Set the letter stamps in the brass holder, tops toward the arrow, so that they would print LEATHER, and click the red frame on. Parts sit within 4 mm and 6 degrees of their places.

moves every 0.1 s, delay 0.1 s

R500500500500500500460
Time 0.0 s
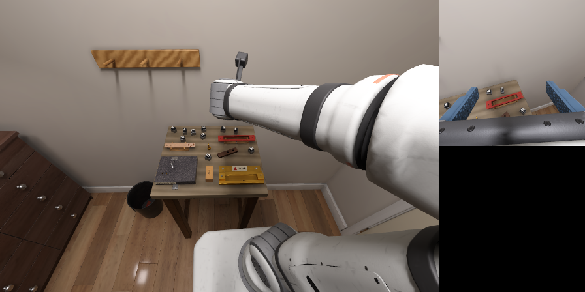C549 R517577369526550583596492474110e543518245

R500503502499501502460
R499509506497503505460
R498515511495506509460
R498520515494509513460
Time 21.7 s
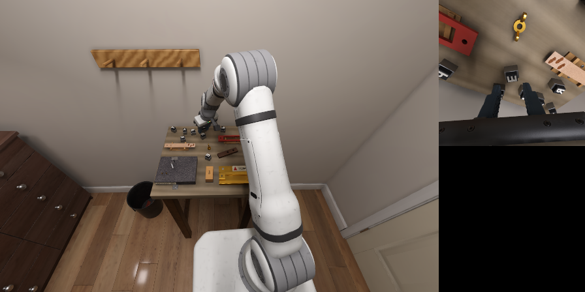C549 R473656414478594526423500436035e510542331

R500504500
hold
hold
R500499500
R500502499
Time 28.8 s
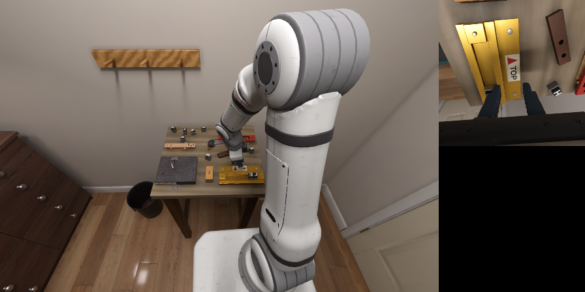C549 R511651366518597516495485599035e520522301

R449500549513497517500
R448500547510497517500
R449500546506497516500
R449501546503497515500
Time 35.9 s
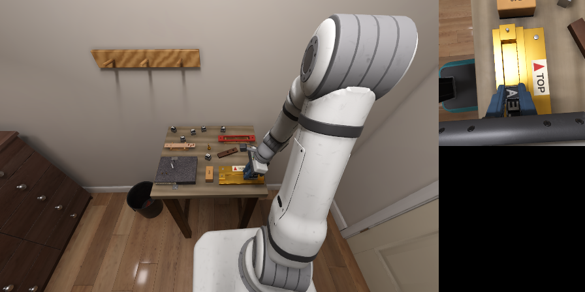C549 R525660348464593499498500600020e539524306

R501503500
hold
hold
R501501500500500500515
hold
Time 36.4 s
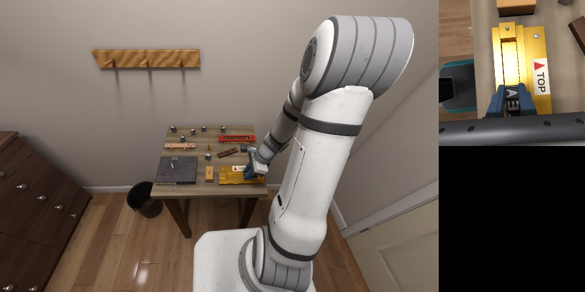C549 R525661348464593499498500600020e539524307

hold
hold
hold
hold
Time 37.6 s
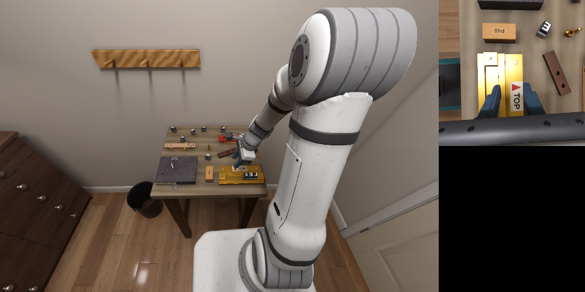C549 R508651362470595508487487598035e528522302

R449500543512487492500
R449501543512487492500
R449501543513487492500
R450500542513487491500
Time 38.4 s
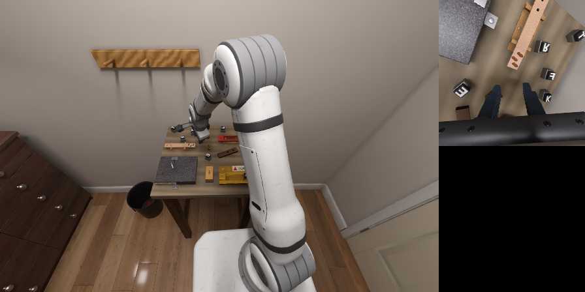C549 R462650400487594533443466575035e503536320

R450501540500486497500
R451501539499486492500
R455502535500486486500
R462504532501488482500
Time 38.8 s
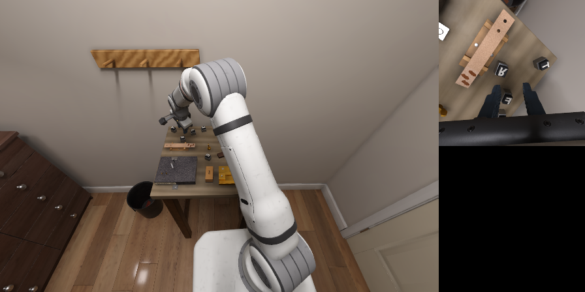C549 R441650416492595529426475562035e490552331

R470506528501490480500
R477508523501493480500
R485510515501495484500
R492511508501497490500
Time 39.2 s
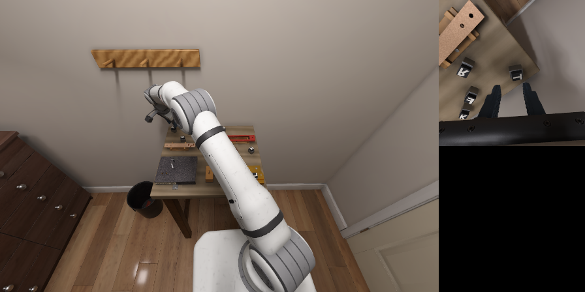C549 R431653425513594530415495553035e476574338

R497508503
R499504501
hold
hold
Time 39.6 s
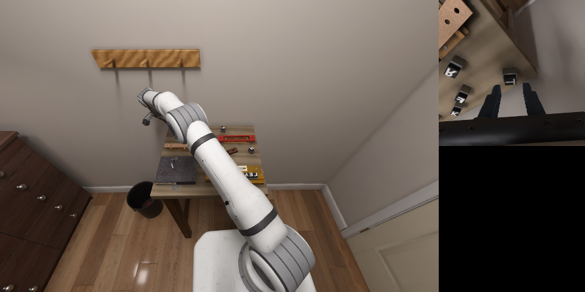C549 R429656427518593531414500552035e474578339

R501504499
R502509499
R502511499
R501510500
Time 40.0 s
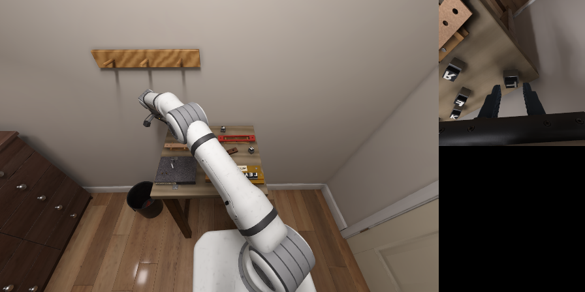C549 R430660427518593531414500552035e474579339

R500508500
R500505500
hold
R500500499
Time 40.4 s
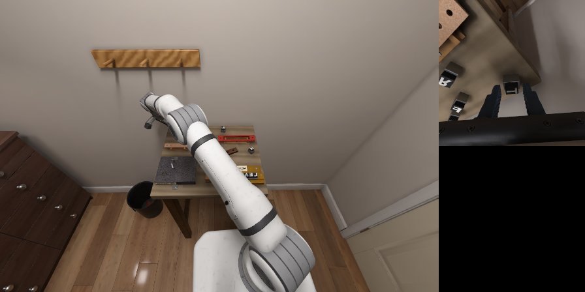C549 R430662427518593531414500552035e474580340

hold
hold
R500500500500500500465
hold
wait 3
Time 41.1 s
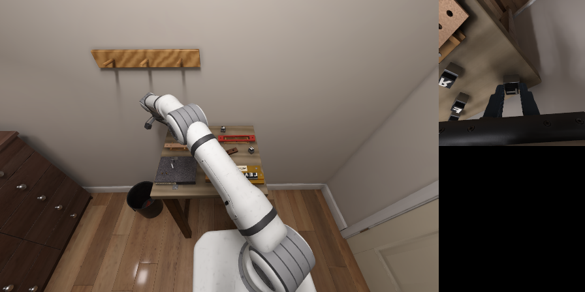C549 R430662427518593531414500552021e474580340

hold
R500498500
R500488500
R501476498500500503500
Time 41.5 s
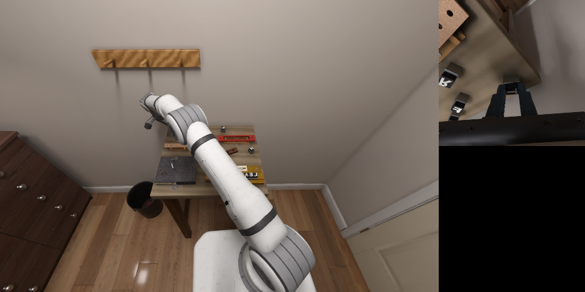C549 R430660426518593531414500552020e474579339

R508467491500501508500
R517465483500503514500
R529472472500506517500
R539482463499509517500
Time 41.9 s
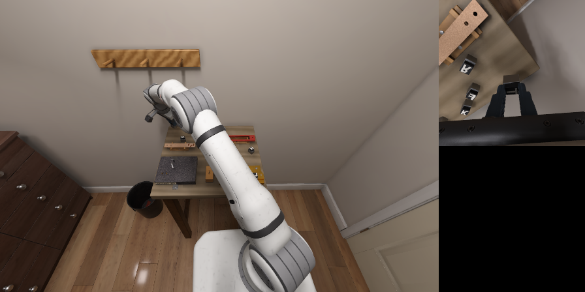C549 R439647418500595531420481557020e485557332

R544492458499511517500
R546497458499513516500
R548500458501514510500
R549500459502515502500
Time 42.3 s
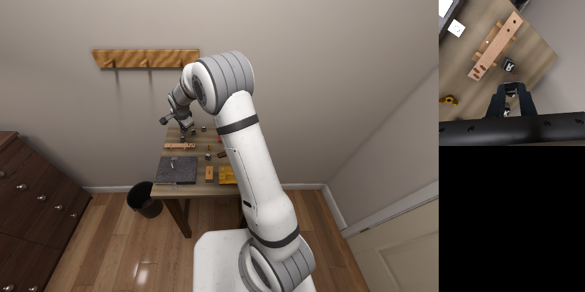C549 R459646400488593534437467570020e501536319

R549500458502515498500
R550500458500516496500
R551500458499517494500
R552500458499517491500
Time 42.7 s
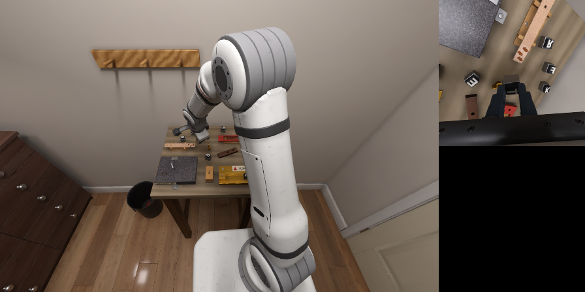C549 R478646384499593536452468582020e510526306

R552500458497517490500
R552500457495517492500
R551500457493517492500
R550500458491517491500
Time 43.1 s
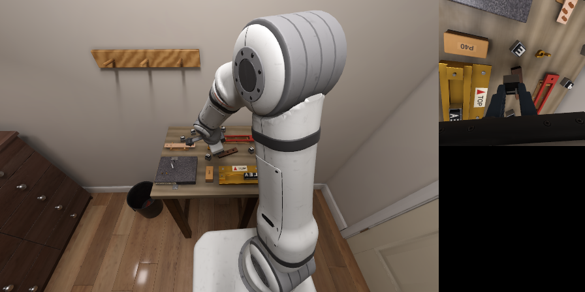C549 R500646366518594528470478593020e516521296

R545502461490517491500
R539504466489516492500
R531507472490514493500
R523510479491511494500
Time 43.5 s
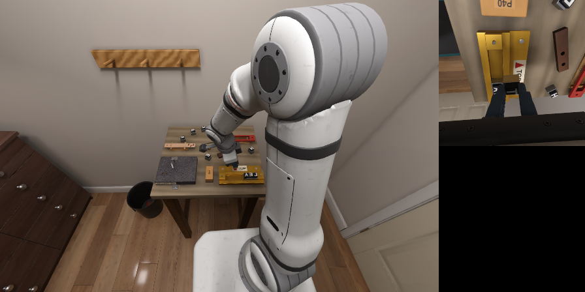C549 R516648351532594509491494599020e520520294

R514512487494507496500
R506512494497503498500
R502507498
hold
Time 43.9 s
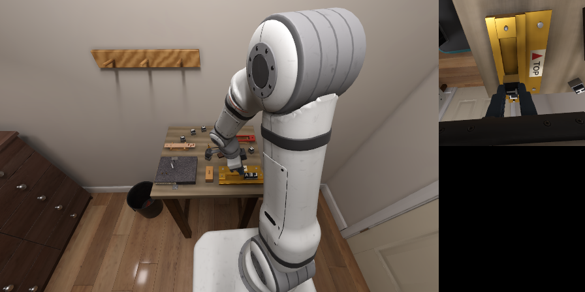C549 R520652347536593501497500600020e519521299

R500500500
hold
R500501500
R500505501
R501509501
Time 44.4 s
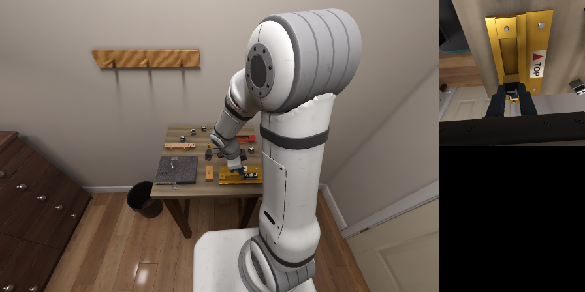C549 R520653348536593501497500600020e518522300

R501512500
R500512499
R500511500
R501508500
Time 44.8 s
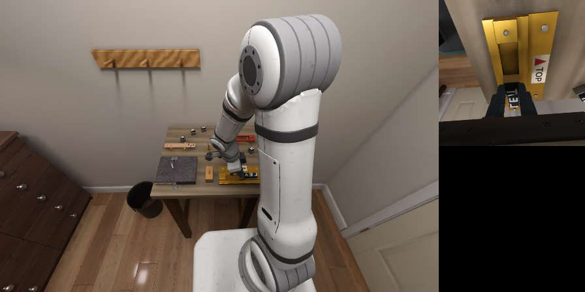C549 R521659348536593501497500600020e517524304

R503505500500501500500
R503503500
R502503500
R501503500
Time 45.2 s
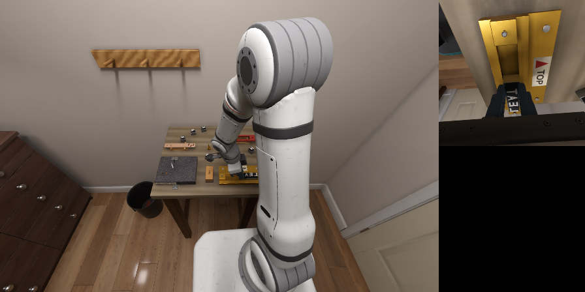C549 R521660348535594501498500600020e517525306

hold
hold
R501501500500500500515
hold
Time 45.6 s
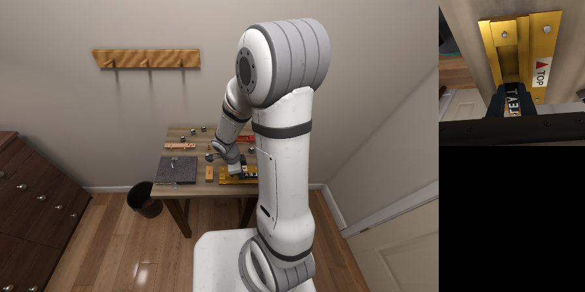C549 R521661348536593501498500600020e516525307

hold
hold
R500498500
R501488501500499500500
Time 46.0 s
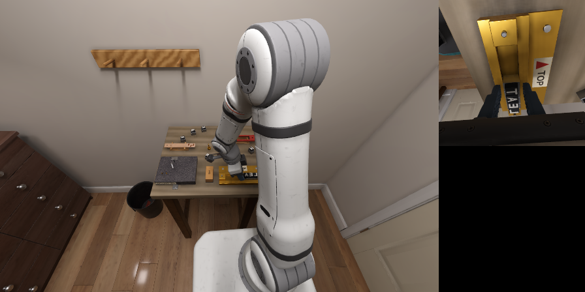C549 R521661348536593501498500600035e516525307

R503478505501497500500
R508476521503492502500
R515480539505487503500
R520488552504483502500
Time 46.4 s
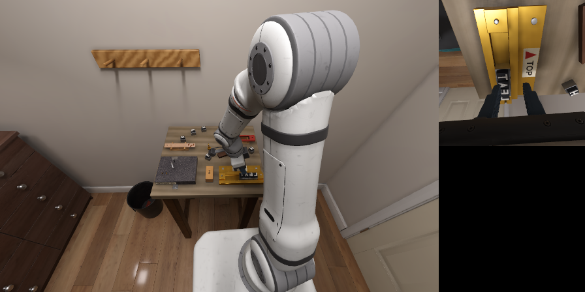C549 R525652357533594508487496599035e521522301

R522494556503481501500
R521500553499481500500
R520504546496482499500
R516508537496483499500
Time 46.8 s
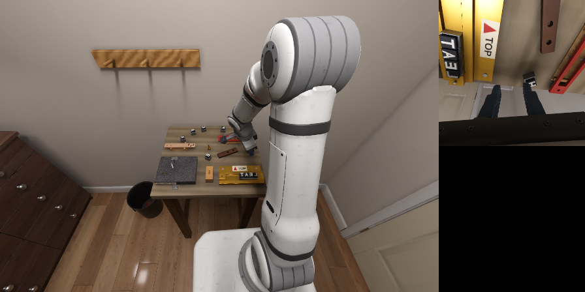C549 R533651378529595516461497592035e525526310

R512510528497483499500
R507511517498488499500
R502511508499493500500
R500507503
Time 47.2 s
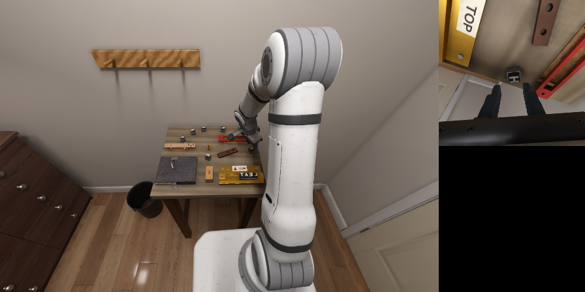C549 R537656387526595517445500583035e527530318

hold
hold
hold
R500506501
R500511502500499500500
